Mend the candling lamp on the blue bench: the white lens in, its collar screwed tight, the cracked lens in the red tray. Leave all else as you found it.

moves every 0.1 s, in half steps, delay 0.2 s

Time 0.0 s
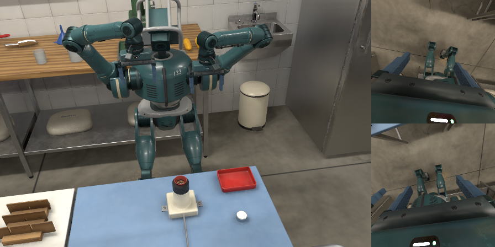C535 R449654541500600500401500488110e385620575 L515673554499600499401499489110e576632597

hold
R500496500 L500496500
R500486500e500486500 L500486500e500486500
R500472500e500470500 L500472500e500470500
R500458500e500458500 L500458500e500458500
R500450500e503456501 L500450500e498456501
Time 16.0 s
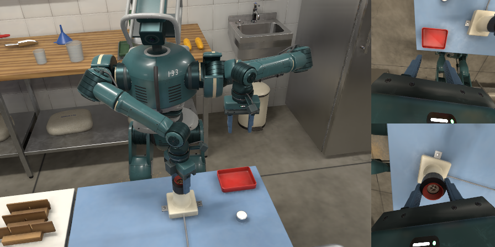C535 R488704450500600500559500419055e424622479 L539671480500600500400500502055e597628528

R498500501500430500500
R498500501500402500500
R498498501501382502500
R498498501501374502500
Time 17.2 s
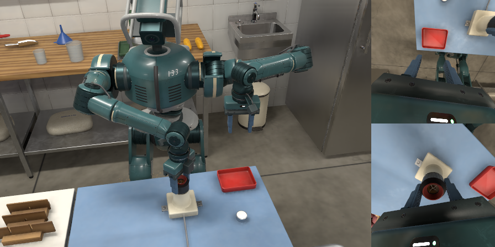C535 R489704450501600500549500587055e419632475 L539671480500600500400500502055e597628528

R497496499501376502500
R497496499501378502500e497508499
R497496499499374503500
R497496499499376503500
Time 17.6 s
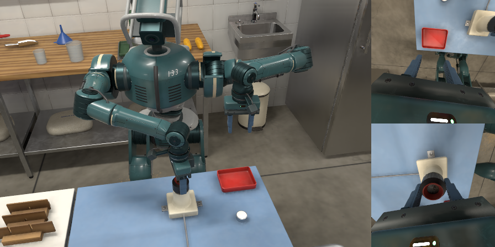C535 R489704450501600500465500594055e418636474 L539671480500600500400500502055e597628528

R497496499501376502500
R497496499501376502500
R497494499501378502500
R497494499501376502500
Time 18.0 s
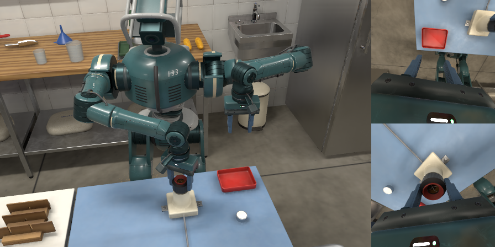C535 R488704450501600500402501521055e417639474 L539671480500600500400500502055e597628528

R497494499501382502500
R497494499499400503500
R498494501499428503500e503496501
R498494501499464503500
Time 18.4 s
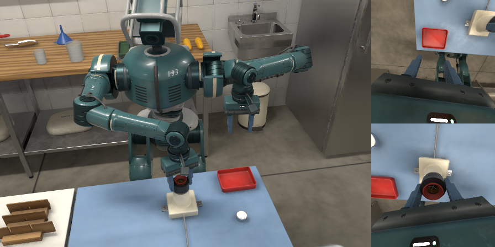C535 R488704450501600500415501448055e416641473 L539671480500600500400500502055e597628528

R498494501499488503500
hold
hold
R500500500500500500500
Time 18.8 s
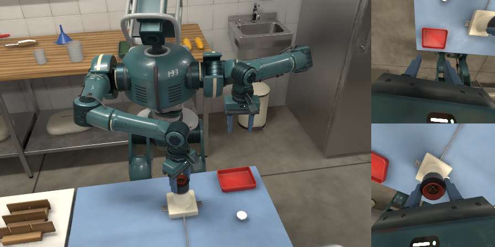C535 R488704450501600500436501423055e416641473 L539671480500600500400500502055e597628528

hold
hold
hold
R498500501500500500510
R498500501500500500509
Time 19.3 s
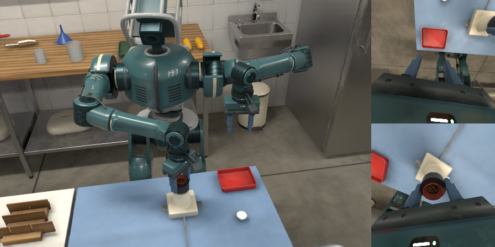C535 R488704450501600500436501423055e416641473 L539671480500600500400500502055e597628528

hold
hold
R502498499500508500500
R500498500499534503500
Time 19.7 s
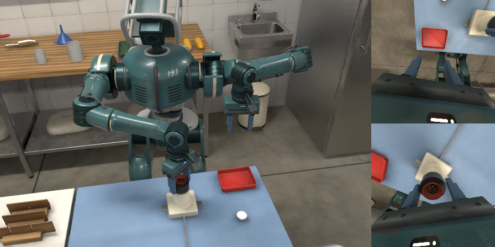C535 R488704450501600500436501423064e416641473 L539671480500600500400500502055e597628528

R500496500499564503500
R500498500500592500500
R500498500499614498500
R500500500499622498500
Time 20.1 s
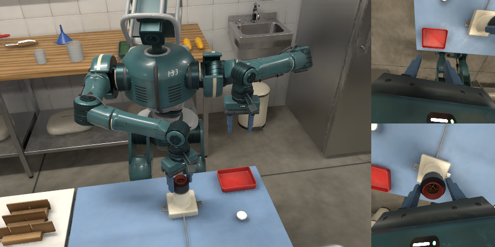C535 R488703450500600500416500446064e417640473 L539671480500600500400500502055e597628528

R500500500500622500500
R500502500500624500500
R500500500500622500500e506480503
R500500500500624500500
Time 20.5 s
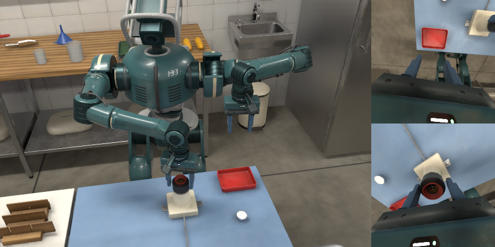C535 R488703450500600500408500539064e417638474 L539671480500600500400500502055e597628528

R500500500498626501500
R500502500498622501500
R500500500499622498500
R500500500499622498500
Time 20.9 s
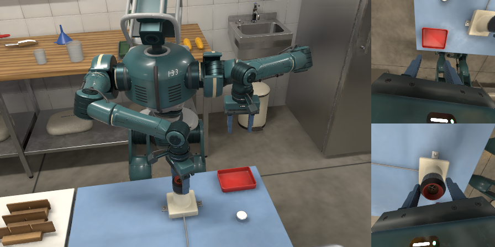C535 R488704450499600500472500596064e418635474 L539671480500600500400500502055e597628528

R500500500498624501500
R500500500500624500500
R500500500500624500500
R500500500500624500500e509474509
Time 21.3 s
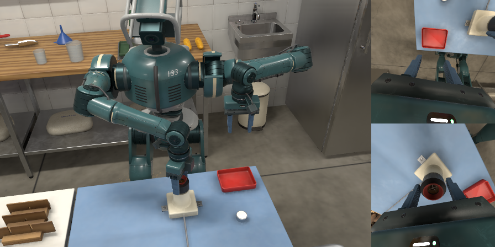C535 R488704450500600500547500589064e419633475 L539671480500600500400500502055e597628528

R500500500498624501500
R500500500498622501500
R500502500500624500500
R500500500499624498500
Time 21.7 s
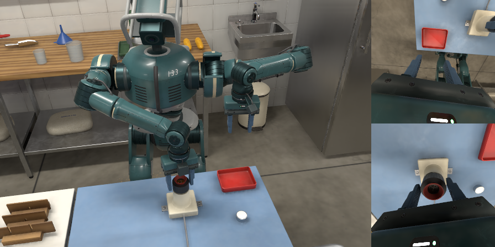C535 R488704450500600500600500509064e421627477 L539671480500600500400500502055e597628528

R500500500498620501500
R500500500498602501500
R500500500500578500460
R500500500500542500460
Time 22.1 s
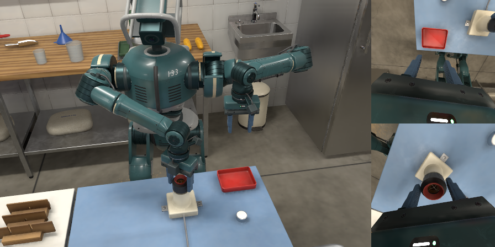C535 R488704450500600500574500433064e423623479 L539671480500600500400500502055e597628528

R498500501500516500460
R498500501500502500460
R498500501500500500490
R498500501500498500490
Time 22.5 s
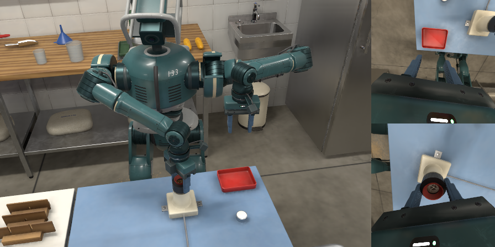C535 R488704450500600500560500420055e424622479 L539671480500600500400500502055e597628528

R498500501500492500490
R498500501500466500500
R498500501500436500500
R498500501500406500500
R498500501501386502500
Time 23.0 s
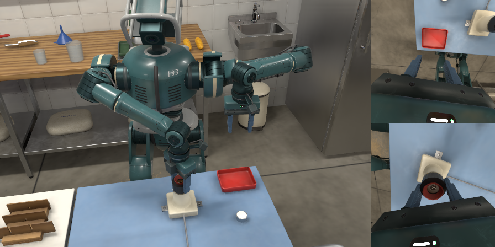C535 R488704450500600500567500426054e423623479 L539671480500600500400500502055e597628528

R498500501501376502500
R498498501503374501500
R498498501501376502500
R496498502501374502500
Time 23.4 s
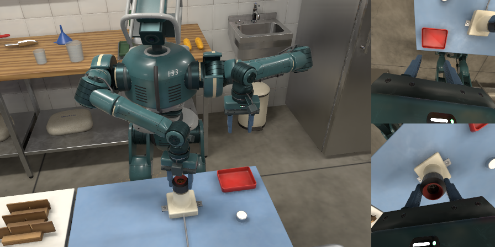C535 R488704450500600499600500491054e421627477 L539671480500600500400500502055e597628528

R496498502501376502500e495512496
R496498502501378502500
R496498502501378502500
R496498502501376502500
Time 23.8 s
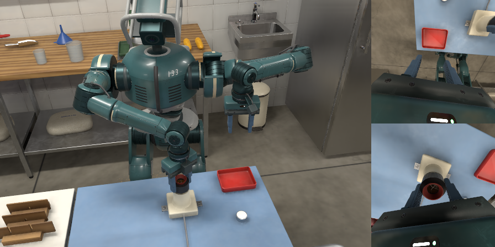C535 R489704450501600500562500579054e418632475 L539671480500600500400500502055e597628528

R496498502499374503500
R496496502499376503500
R496496500499376503500
R496496500499378503500
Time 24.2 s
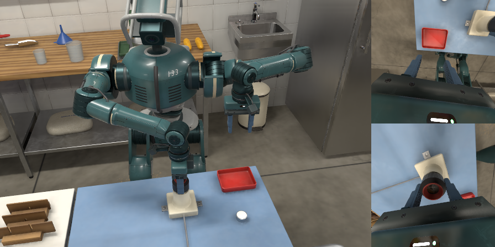C535 R489703450501600500478500598054e417636474 L539671480500600500400500502055e597628528

R497496499499376503500
R497496499499376503500e500504500
R497496499499378503500
R497496499499376503500
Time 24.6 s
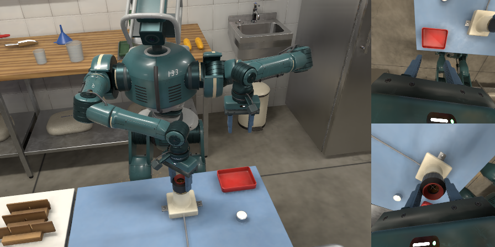C535 R489703450501600501416500554054e417638474 L539671480500600500400500502055e597628528

R497496499498376501500
R497494499498382501500
R497494499498398501500
R500494500498422501500
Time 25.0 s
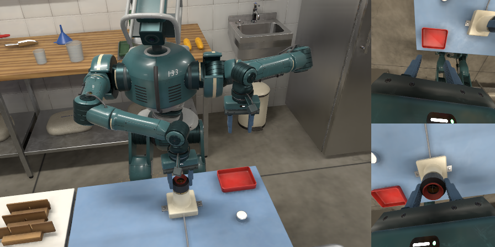C535 R488703450501600501405501470054e416640473 L539671480500600500400500502055e597628528

R500494500498456501500
R500496500498484501500
hold
hold
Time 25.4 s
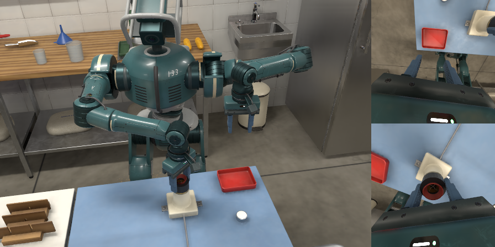C535 R488703450500600501436501424054e416642473 L539671480500600500400500502055e597628528

R500500500500500500500
hold
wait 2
R500500500500500500510
hold
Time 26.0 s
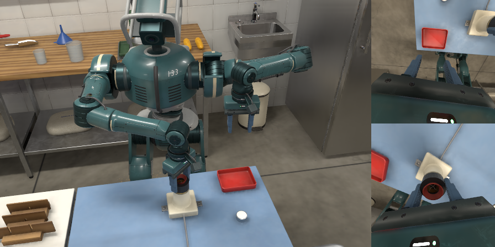C535 R488703450500600501437501423054e417642473 L539671480500600500400500502055e597628528

hold
hold
R500500500500504500500
R500498500498528501500
R500496500498556501500
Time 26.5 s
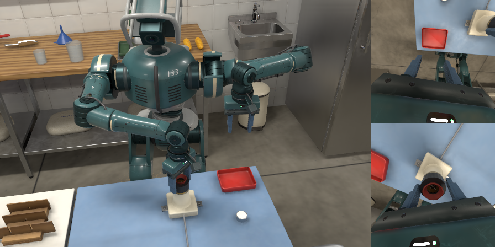C535 R488703450500600501437501423064e416642473 L539671480500600500400500502055e597628528

R500498500498588501500
R500500500500608500500
R500500500499622498500
R500500500499624498500
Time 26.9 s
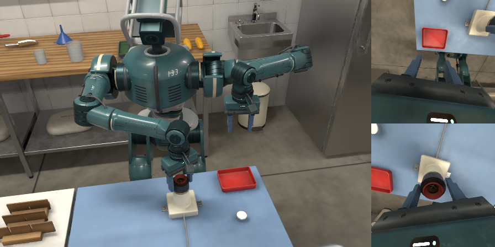C535 R488703450500600500413500450064e417641473 L539671480500600500400500502055e597628528

R498500501500624500500
R500500500500624500500
R500500500498624501500e502484504
R500500500498622501500
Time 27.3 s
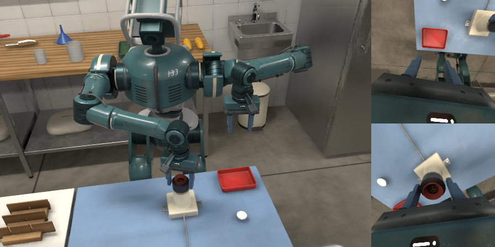C535 R488703450500600500406500534064e417639473 L539671480500600500400500502055e597628528

R500500500500622500500
R500502500499622498500
R500500500499624498500e505478504
R500500500500624500500
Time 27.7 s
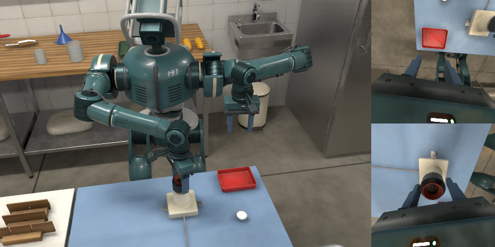C535 R488703450500600500467500595064e418637474 L539671480500600500400500502055e597628528

R500500500500624500500
R500500500498622501500
R500500500498622501500
R500500500500624500500
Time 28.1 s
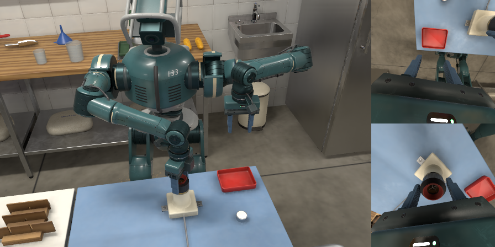C535 R488703450500600501553500585064e418633475 L539671480500600500400500502055e597628528

R500500500499624498500
R500500500499626498500
R500500500498622501500
R500500500500622500500
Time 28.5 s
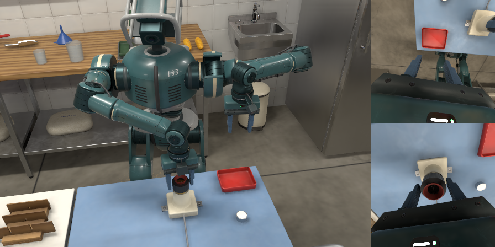C535 R488703450500600500599500513064e419630476 L539671480500600500400500502055e597628528

R500500500500606500500
R500502500500584500460
R500500500500548500460
R500500500500518500460
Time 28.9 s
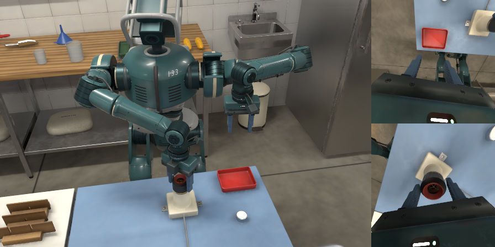C535 R488703450500600500576500435064e421626477 L539671480500600500400500502055e597628528

R498500501500502500460
R498500501500496500490
R498500501501474502490
R498498501500444500490
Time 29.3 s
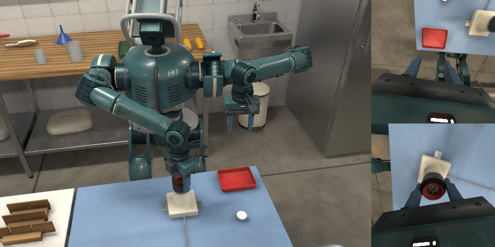C535 R488703450500600500560500420055e422625478 L539671480500600500400500502055e597628528

R498498501500412500500e495508496
R498498501501388502500
R498498501501378502500
R498498501501376502500
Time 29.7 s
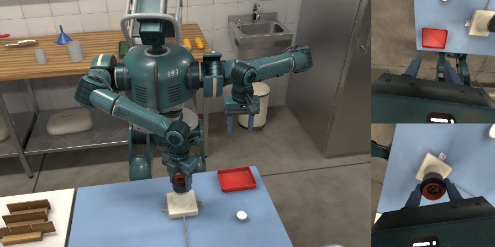C535 R488703450500600500584500446055e421626477 L539671480500600500400500502055e597628528

R498498501501376502500
R498498501501378502500
R498498501501376502500
R498496501501376502500
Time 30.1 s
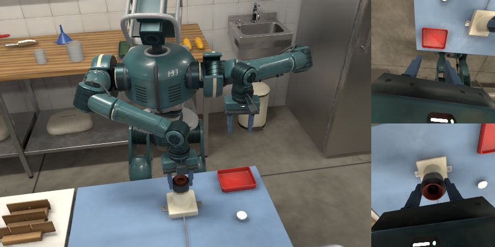C535 R489703450501600500595500530055e419630476 L539671480500600500400500502055e597628528

R498496501501376502500
R498496501501376502500
R498496501501376502500e497508499
R498496501499378503500
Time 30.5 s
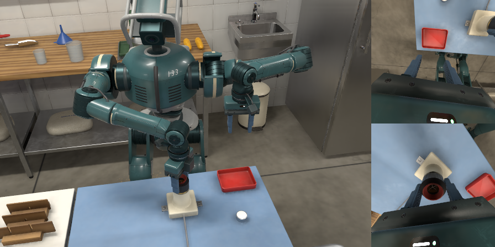C535 R489703450501600500537500593055e418635474 L539671480500600500400500502055e597628528

R498496501499378503500
R498496501501376502500
R498496501501376502500
R498494501501376502500
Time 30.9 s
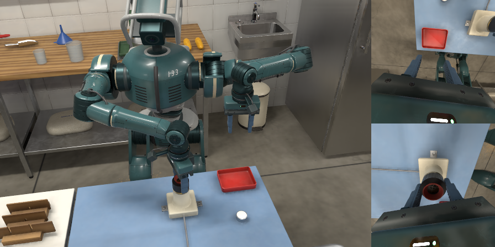C535 R488703450500600500443500582055e417638474 L539671480500600500400500502055e597628528

R498494501501376502500
R498494501501378502500
R498494501501376502500e498500501
R498494501501378502500
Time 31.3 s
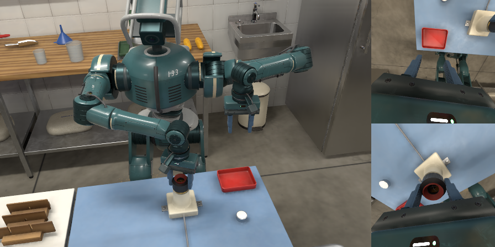C535 R488703450500600500402500519055e416640473 L539671480500600500400500502055e597628528

R500494500501392502500
R500498500500416500500
R500498500500450500500
hold
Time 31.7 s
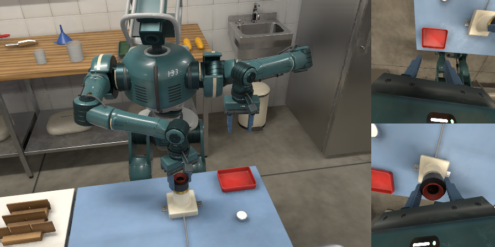C535 R488702450500600500421500439055e416641473 L539671480500600500400500502055e597628528

hold
hold
R501494502 L500500500500500500489
R501484502
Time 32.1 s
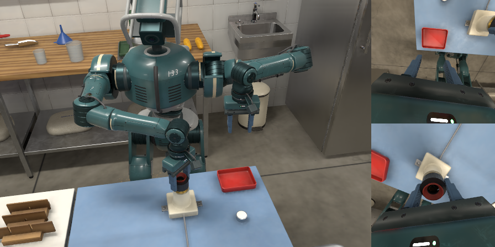C535 R488701450500600500436500423055e416641473 L539671480500600500400500502055e597628528

R500472500
R497464499 L497500499
R485454501 L487504493
R466452505 L471508484
